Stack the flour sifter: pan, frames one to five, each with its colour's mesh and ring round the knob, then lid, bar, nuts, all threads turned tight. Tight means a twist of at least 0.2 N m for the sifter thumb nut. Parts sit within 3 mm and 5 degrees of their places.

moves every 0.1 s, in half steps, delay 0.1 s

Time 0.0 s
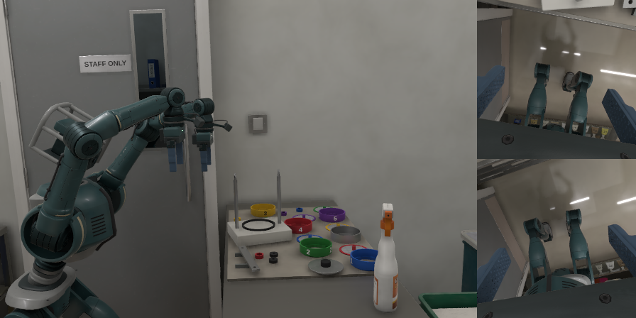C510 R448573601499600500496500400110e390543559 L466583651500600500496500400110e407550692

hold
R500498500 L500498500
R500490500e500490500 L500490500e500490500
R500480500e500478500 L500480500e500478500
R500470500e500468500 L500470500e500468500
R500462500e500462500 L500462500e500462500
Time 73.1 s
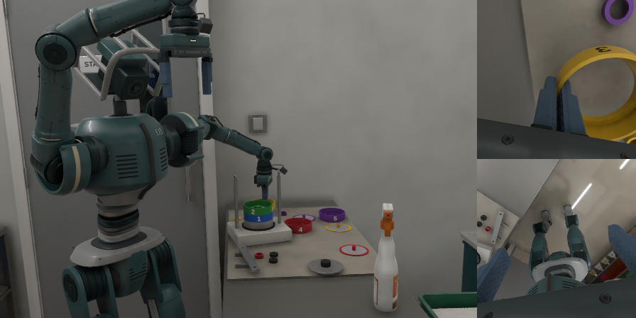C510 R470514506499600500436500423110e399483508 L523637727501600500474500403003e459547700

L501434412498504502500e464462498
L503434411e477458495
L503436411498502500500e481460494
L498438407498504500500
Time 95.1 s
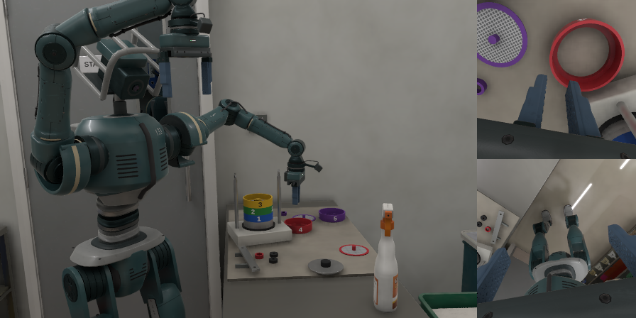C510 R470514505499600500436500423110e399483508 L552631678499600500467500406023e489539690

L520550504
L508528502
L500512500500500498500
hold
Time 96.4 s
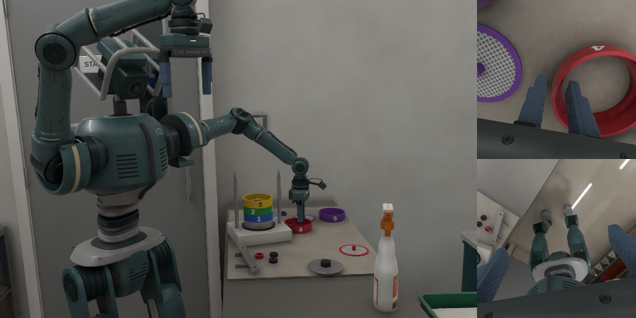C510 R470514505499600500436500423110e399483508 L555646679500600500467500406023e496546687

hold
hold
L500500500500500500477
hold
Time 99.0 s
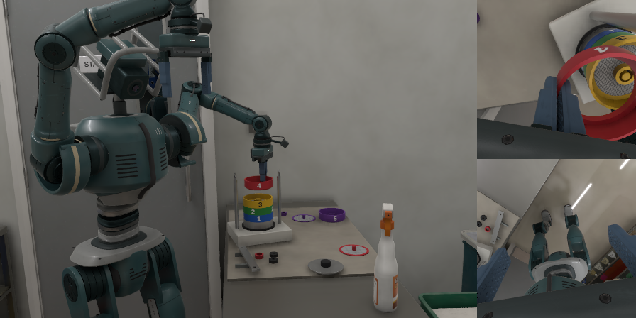C510 R470514505499600500436500423110e399483508 L517603666501600501464501407003e453518693

L493520449498492502500
L499516475
L500510492
hold
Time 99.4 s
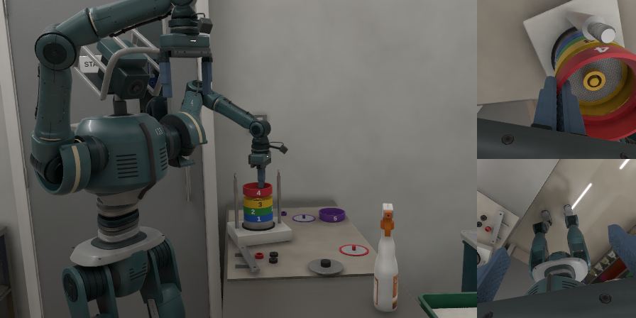C510 R470514506499600500436500423110e399483508 L516606661500600500467500406003e457518693

hold
hold
L502504500
L502510500
L500514500
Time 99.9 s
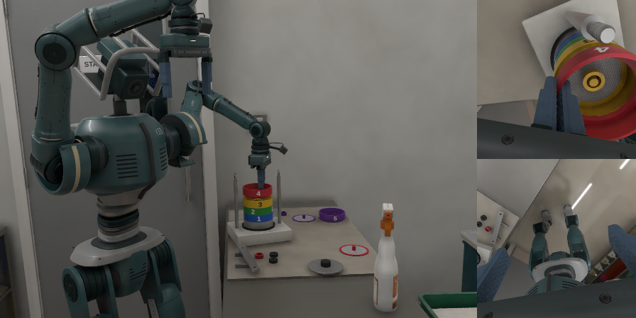C510 R470514505499600500436500423110e399483508 L516607661500600500467500406003e458518693

L500514502
L500510500
L500504500
L500504500
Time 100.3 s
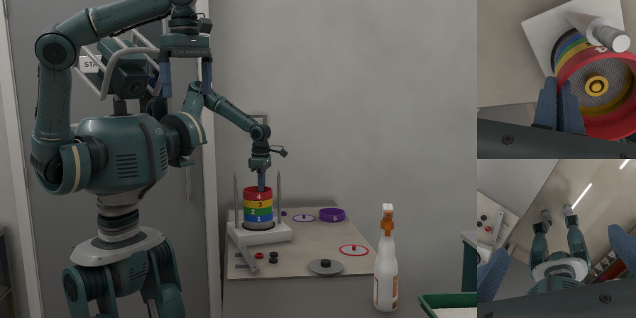C510 R470514505499600500436500423110e399483508 L516609661500600500467500406003e459518693

L500504500500500500515
hold
hold
hold
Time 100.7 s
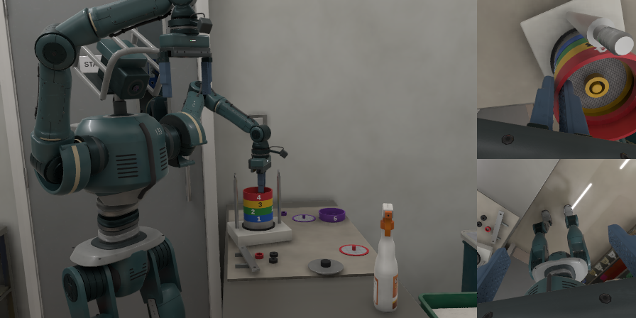C510 R470514505499600500436500423110e399483508 L516610661500600500467500406018e459519693

hold
hold
L496478499
L500454502500502500500
L527446516500510500500
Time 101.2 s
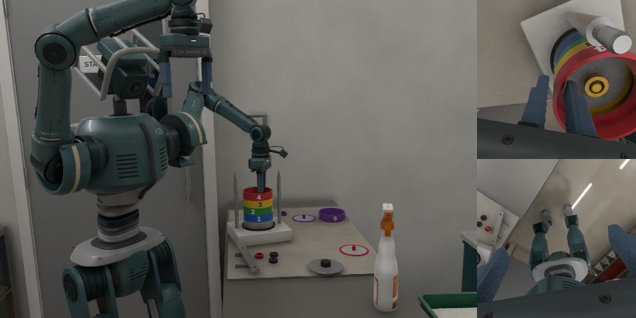C510 R470514506499600500436500423110e399483508 L516605661500600500466500406018e456517692

L561454530500516500500
L588478527500522502500
L597502513502524502500
L595522488502520502500
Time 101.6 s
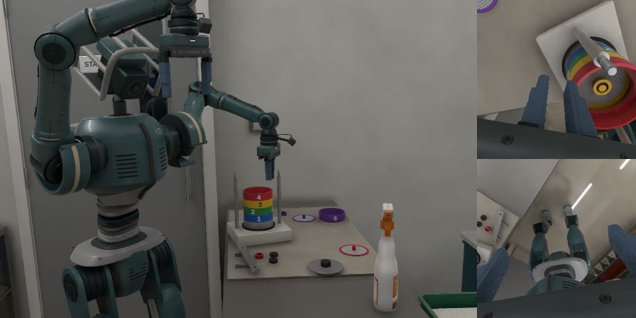C510 R470514506499600500436500423110e399483508 L533600666499600500452500412018e467522693

L585534465502516500500
L579538448502512500500
L574536440502506500500
L573534436502504500500
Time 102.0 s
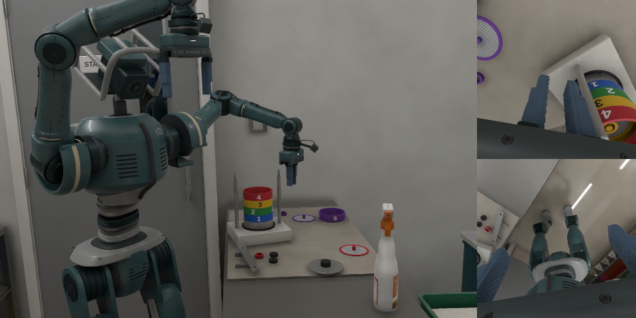C510 R470514505499600500436500423110e399483508 L550607656498600501445500417018e487533689

L574528434
L576520435
L578516435500500500500
L580514435
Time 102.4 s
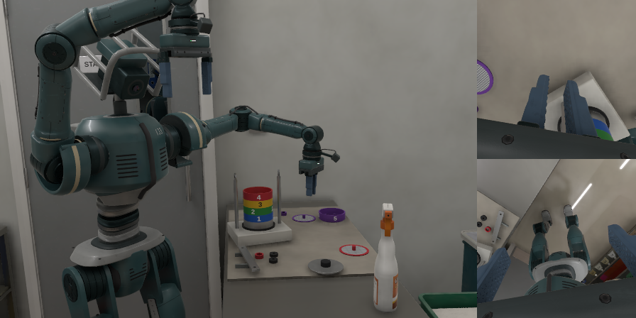C510 R470514505499600500436500423110e399483508 L567611642497600502444500417018e504552680

L579512437502500500500e569584417
L578512435
L576514433502498498500
L567526429502498500500
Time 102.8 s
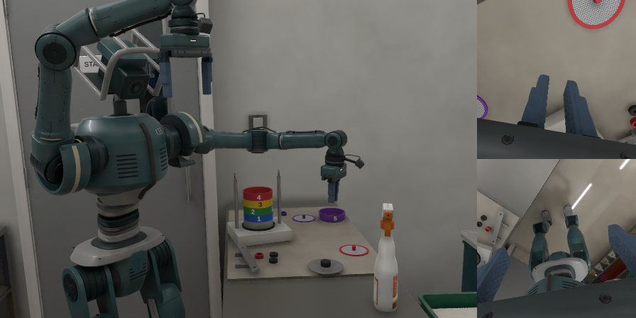C510 R470514505499600500436500423110e399483508 L583615628495600502445499417018e519567660

L555538428
L535556432502502498500
L516572444502504498500
L504578462
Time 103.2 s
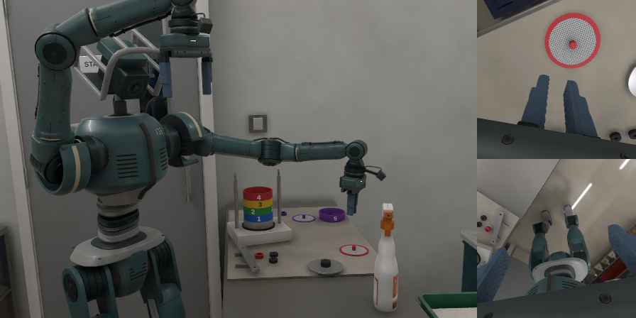C510 R470514505499600500436500423110e399483508 L591626614494600504444500417018e525573641

L498572479500500498512
L498552491
L498530498
L500512498500502500500
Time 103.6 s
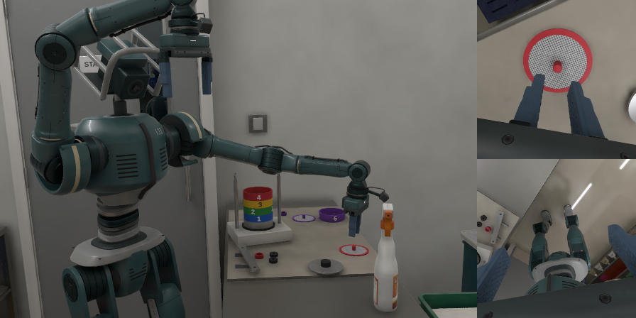C510 R470514505499600500436500423110e399483508 L590637611495600504444500417030e524577637

hold
hold
hold
L500516502
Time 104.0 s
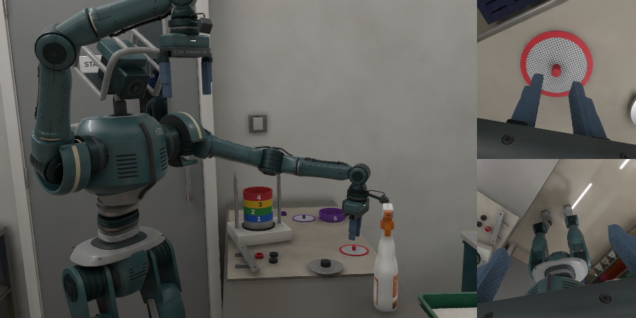C510 R470514505499600500436500423110e399483508 L590638611495600504443500418030e524577637

L500532502
L500540500
L500538500
L500530500
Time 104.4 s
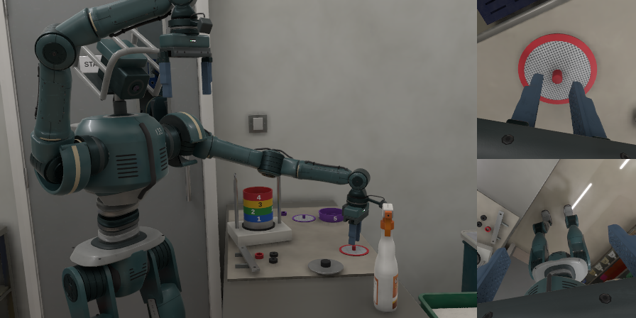C510 R470514505499600500436500423110e399483508 L591645611495600504443500417030e524580634

L500518500
hold
hold
L500500500500500500478
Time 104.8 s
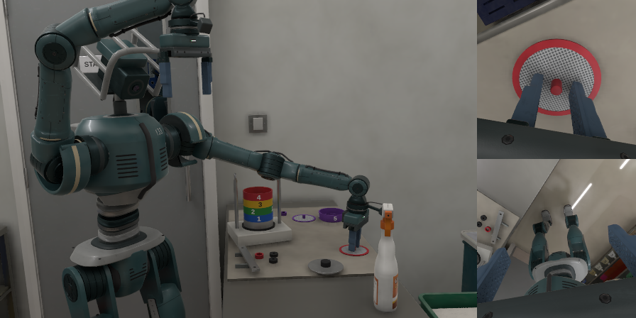C510 R470514505499600500436500423110e399483508 L590648611495600504443500418030e524580633

hold
hold
hold
hold
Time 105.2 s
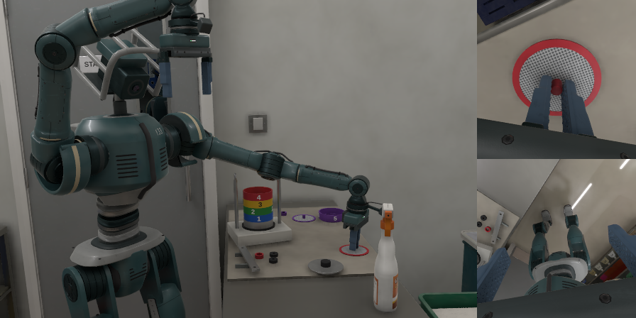C510 R470514505499600500436500423110e399483508 L590648611495600504443500418011e524580633

hold
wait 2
L500478500
L502454502
L503424505
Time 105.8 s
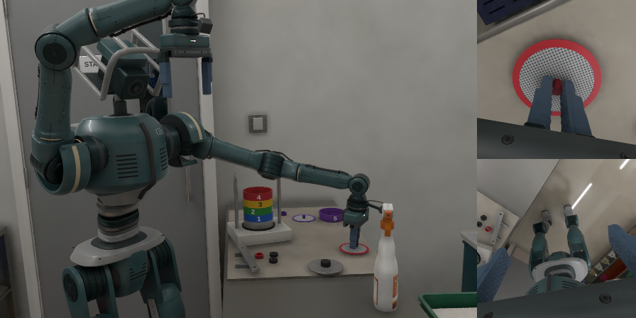C510 R470514505499600500436500423110e399483508 L591642611495600504443500418011e524579635

L501402506
L496392509500502500500e504456540
L484396515500504500500e500462545
L464408523e488472563
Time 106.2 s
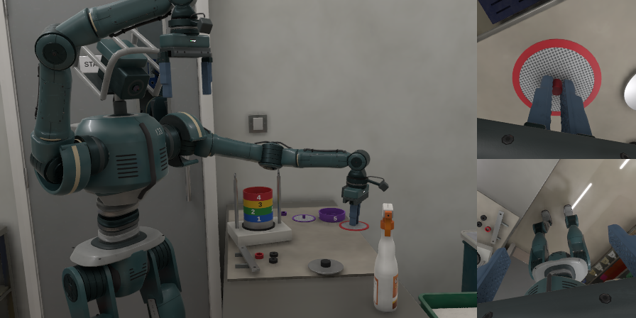C510 R470514505499600500436500423110e399483508 L589622613495600504442501418011e524571643

L443420528
L421438534
L408456535
L403468532
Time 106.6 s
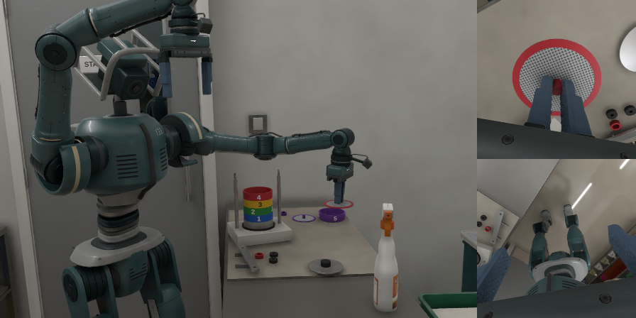C510 R470514506499600500436500423110e400484508 L574608620496600504442501419011e517566662

L398474529
L396478527
L394480524
L395480522
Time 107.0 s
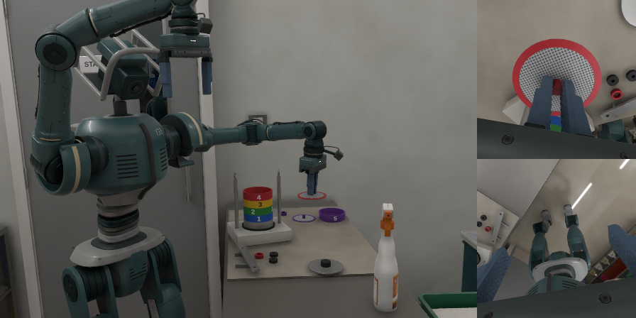C510 R470514506499600500436500423110e399483508 L552602626496600505442501419011e505552680

L394482526
L396484535498498502500e416418545
L401488542
L408492556498498502500
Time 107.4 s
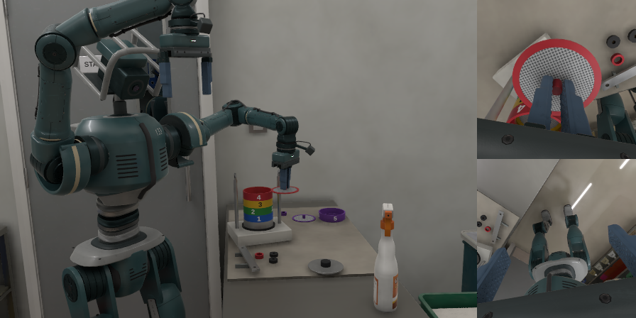C510 R470514505499600500436500423110e399483508 L527599634496600504442501418011e487534690

L416498566500498502500
L429506564500498502500
L445512556
L465514539
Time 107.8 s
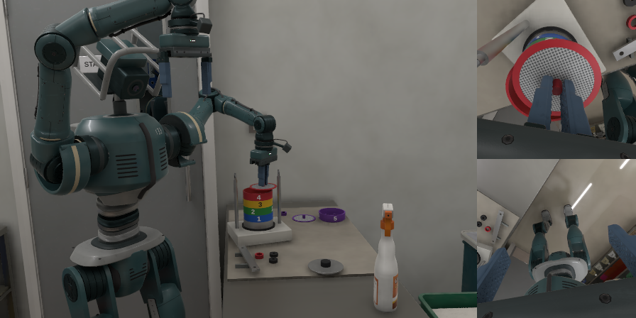C510 R470514505499600500436500423110e399483508 L514600646495600504443500418011e465523694

L483514521
hold
hold
L502500500
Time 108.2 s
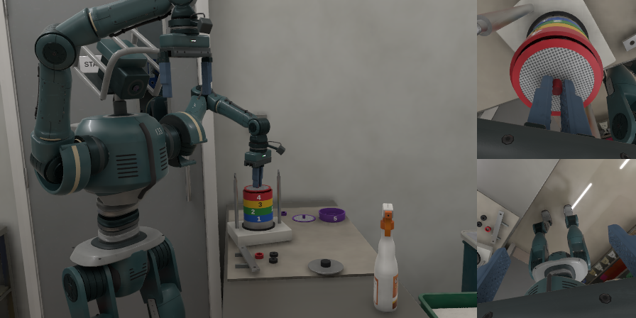C510 R470514505499600500436500423110e399483508 L512602649495600504443500418011e462522694

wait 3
L500502500
L500504500
L500506500
L500508500
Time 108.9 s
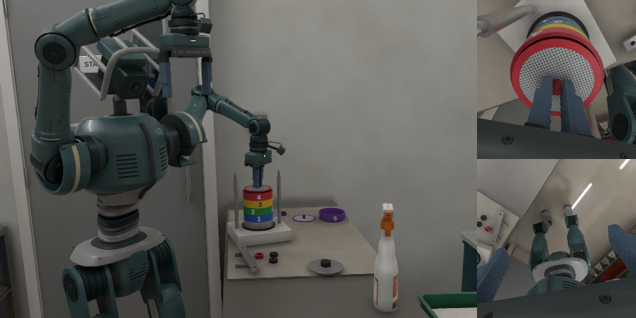C510 R470514505499600500436500423110e399483508 L512602649495600504443500418011e462523694

L500510500
L500510500
L500516500
L500524500
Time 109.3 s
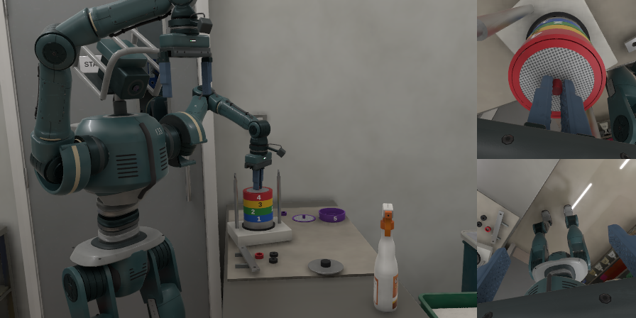C510 R470514505499600500436500423110e399483508 L512605649495600504443500418011e464523694

L500524500
L498518500
L498510500
L500504500
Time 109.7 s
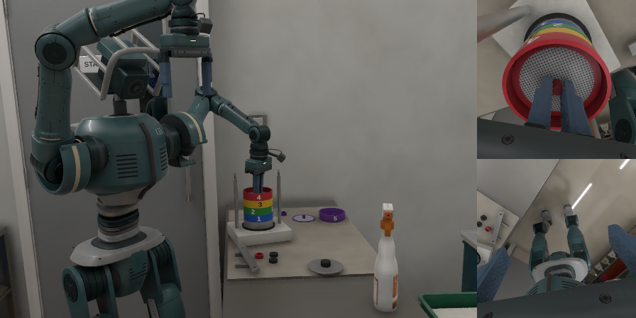C510 R470514505499600500436500423110e399483508 L512609649495600504443500418011e465523694

L500502500
hold
hold
L500502500500500500514
hold
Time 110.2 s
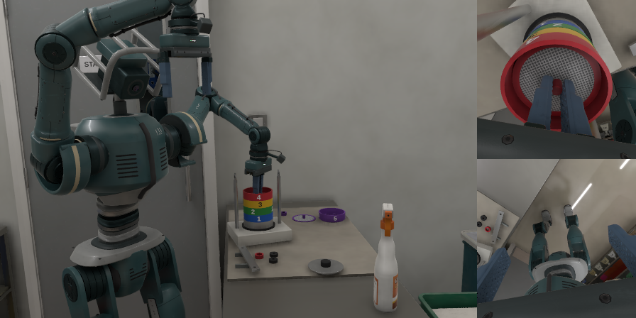C510 R470514505499600500436500423110e399483508 L512609649495600504443500418016e466523694

hold
hold
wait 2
L500480500e489504504
L503460495500506500500
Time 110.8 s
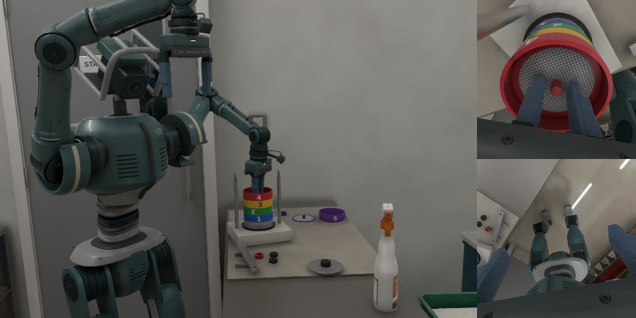C510 R470514505499600500436500423110e399483508 L512608649495600504443500418025e465524694

L508454471498530500500
L514462446498554500500
L515476430498566498500
L512494425498566498500
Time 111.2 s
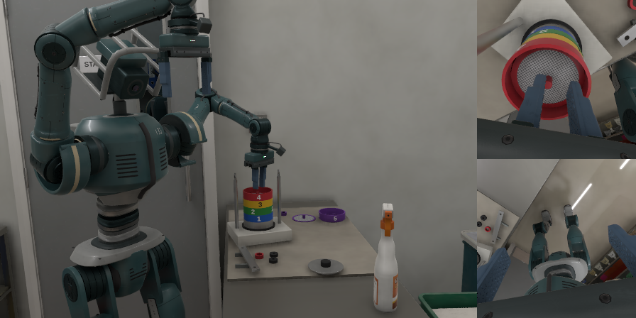C510 R470514505499600500436500423110e399483508 L514600641497600504423500436025e471527694

L502526427496556499500
L491556437496536499500
L487582454497506497500
L488596469497476497500
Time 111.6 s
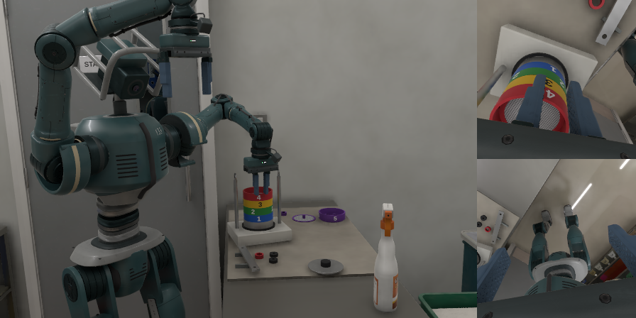C510 R470514505499600500436500423110e399483508 L514611626500600503407501464025e486534690

L489596465496456499500
L492588453496442499500
L493570437498434498500
L494552425498432498518
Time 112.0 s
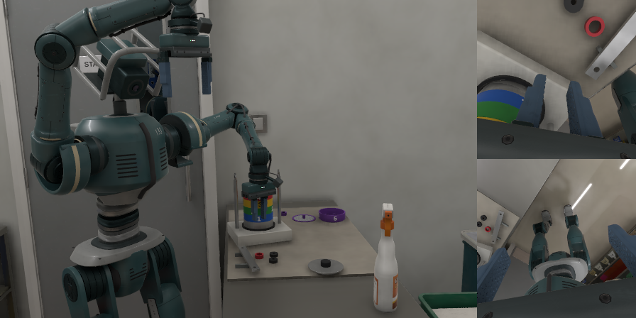C510 R470514506499600500436500423110e399483508 L512629616500600501428500431025e500547684

L496540425498438498500
L496536436498448498500
L497530458498468500500
L499522484500486500500
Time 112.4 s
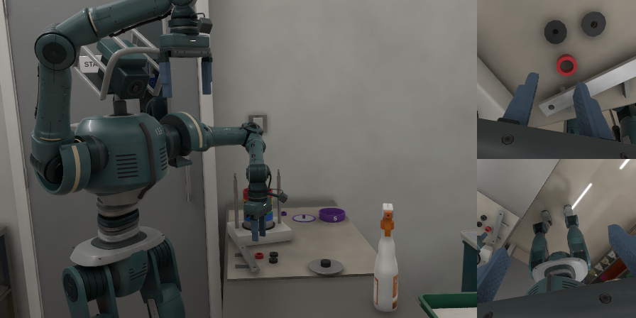C510 R470514505499600500436500423110e399483508 L511637603501600500456500410043e509562675

hold
L500502500
hold
L500500500
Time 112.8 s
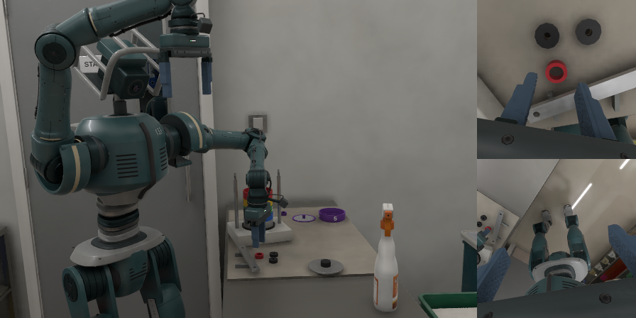C510 R470514505499600500436500423110e399483508 L511639602501600500459500409043e509564674

L500502500
L500516500
L500534500
L500542500
L500540502
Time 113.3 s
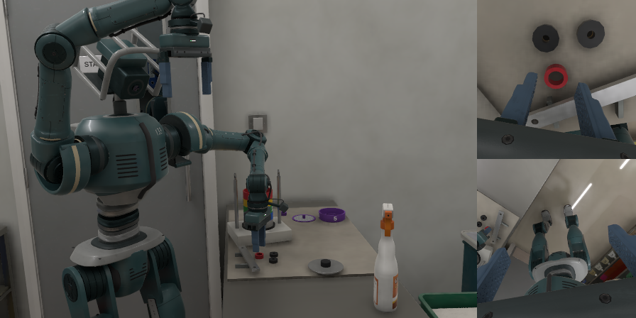C510 R470514505499600500436500423110e399483508 L511645602501600500459500409043e510566673

L500530500
L500518500
hold
L500502500
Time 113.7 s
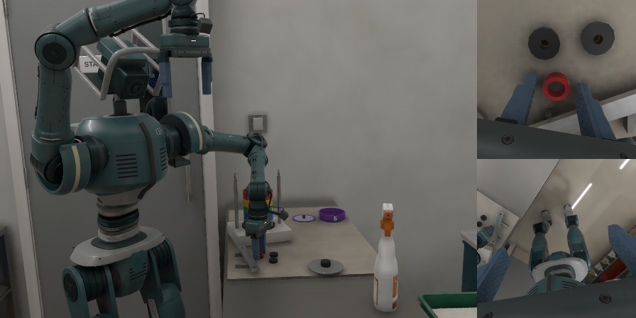C510 R470514505499600500436500423110e399483508 L511649602501600500459500409043e510568672

L500500500500500500481
hold
hold
hold
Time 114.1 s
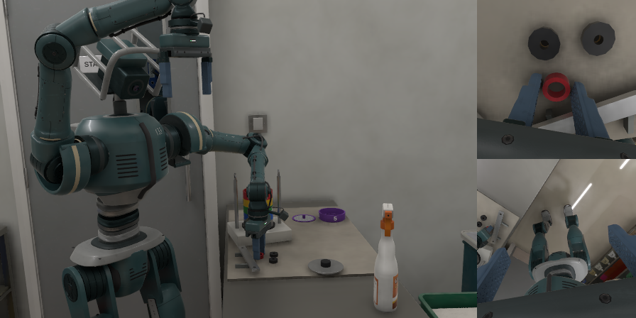C510 R470514505499600500436500423110e399483508 L511649602501600500459500409028e510568672

hold
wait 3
L500482502
L499460504
L501434515500504500500
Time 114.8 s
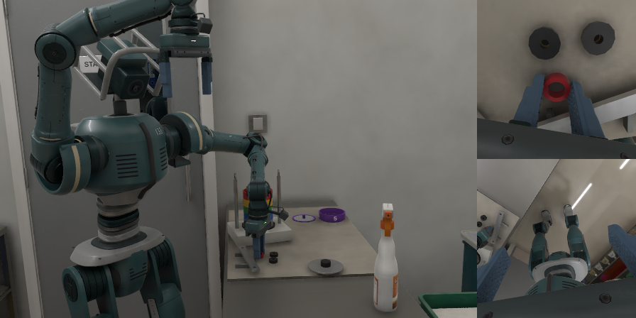C510 R470514505499600500436500423110e399483508 L511646602501600500459500409028e509566673

L502418529500508500500
L504410540500510500500
L505412544500512500500
L509412545500514502500e447432544
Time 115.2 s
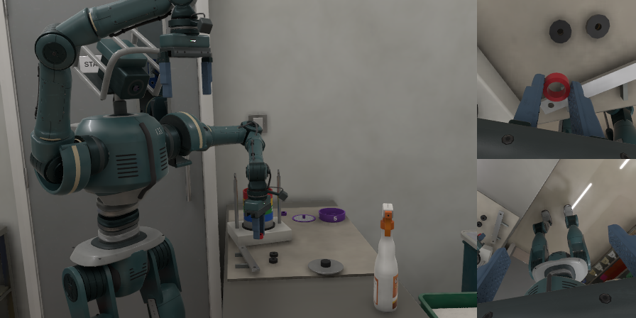C510 R470514505499600500436500423110e399483508 L512629609501600500454500411028e503551682

L509414543500512502500
L508414547500512500500
L507418553502512500500
L505430562502512500500
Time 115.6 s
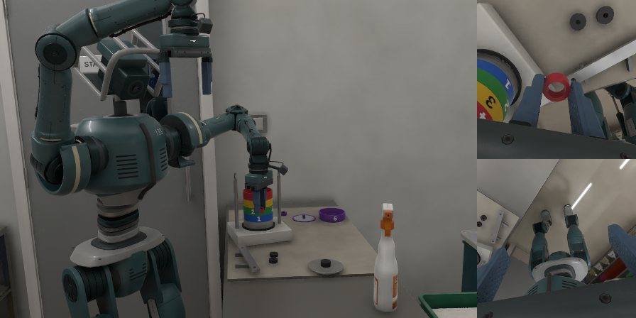C510 R470514505499600500436500423110e400484508 L513610619501600499445500416028e489538690

L504442575500512500500
L499462588500510500500
L494484593502508500500e400470519
L494502585502506500500
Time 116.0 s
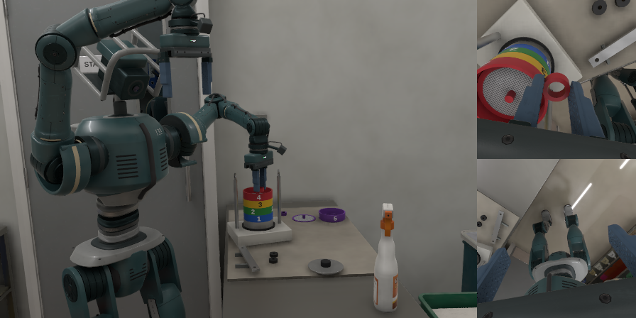C510 R470514506499600500436500423110e399483508 L513599638501600500438500421028e467529696

L495514571500504500500
L498518547
L499516522
L500510508
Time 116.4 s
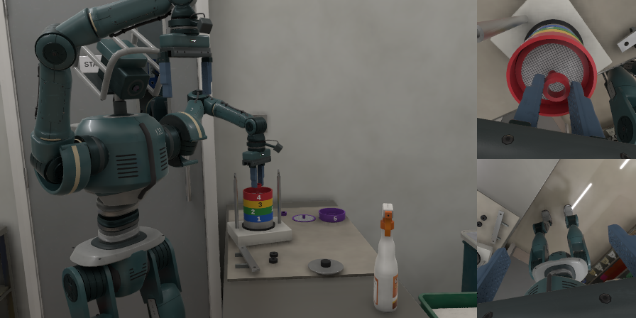C510 R470514506499600500436500423110e399483508 L512602649501600499437500422028e457527696

hold
hold
hold
L500504498
L500510498
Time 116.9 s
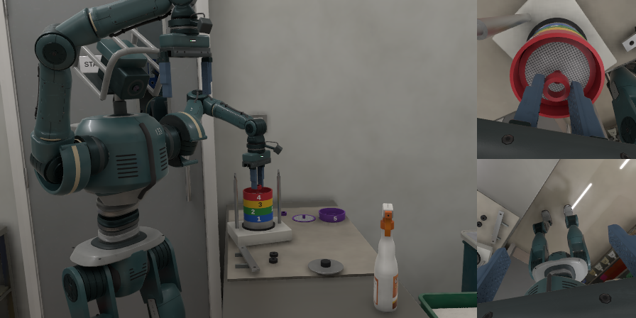C510 R470514505499600500436500423110e399483508 L512603649501600500437500422028e457527696

L500516500
L500520500
L498522500
L498520500
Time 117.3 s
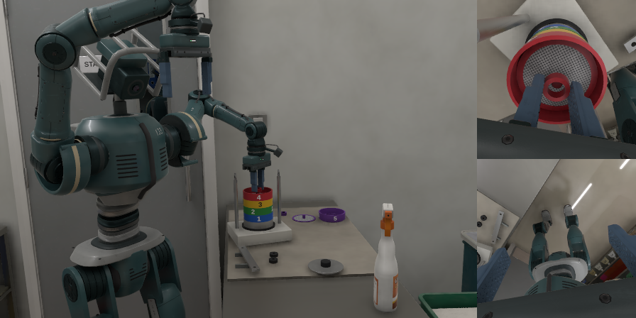C510 R470514505499600500436500423110e399483508 L512607649501600500437500422028e459527696

L500514500
L500508500500500500513
L502504500
hold
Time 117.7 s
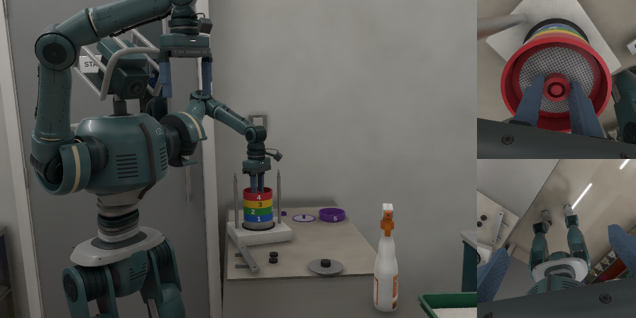C510 R470514505499600500436500423110e399483508 L512609649501600500437500422034e460527696

hold
hold
hold
L497476497
L500454500500502500500
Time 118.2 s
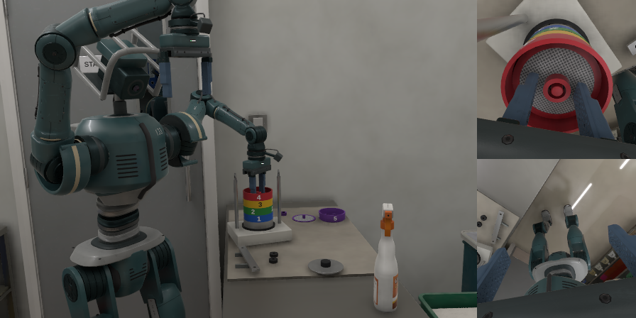C510 R470514505499600500436500423110e399483508 L512609649501600500437500422041e459527696

L528448522500510500500e489504502
L559456548500520500482e508510502
L576482564500522502500e524514503
L582508573500522500500e534516501
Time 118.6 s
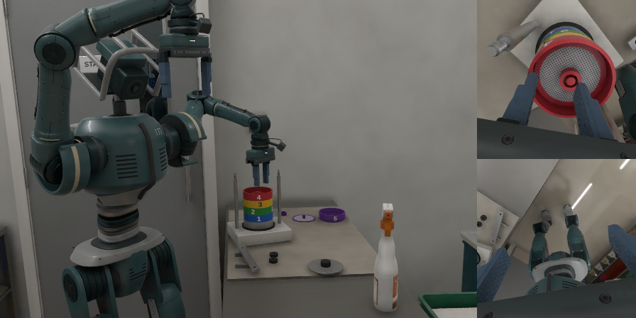C510 R470514505499600500436500423110e399483508 L520599655501600500430500429033e460529697

L579528570502518500500e545520500
L579538568502514500500e554526497
L579548560
L581554552500502498500
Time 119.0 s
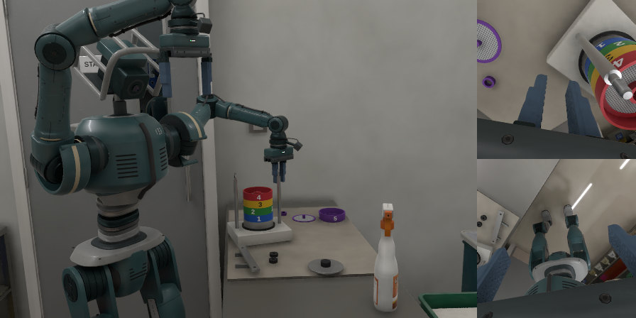C510 R470514505499600500436500423110e399483508 L539606672500600499422499438023e471534696

L582560545500498498500
L584562537502494498500
L586564529502490498500
L586564527502488498500
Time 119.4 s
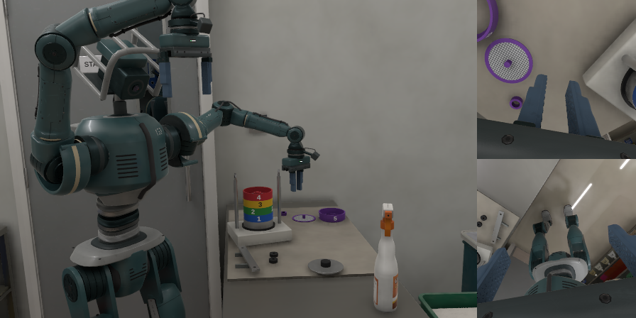C510 R470514505499600500436500423110e399483508 L557619680500600499424499435023e487542692

L588564527500488498500
L586562527500490498500
L575560524502492498500
L559558519502494498500
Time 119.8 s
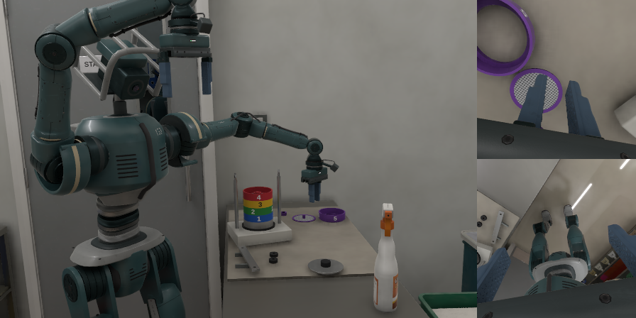C510 R470514506499600500436500423110e399483508 L573630685500600499428499430023e504554681

L536546512
L515530507502498500500
L503514503
hold
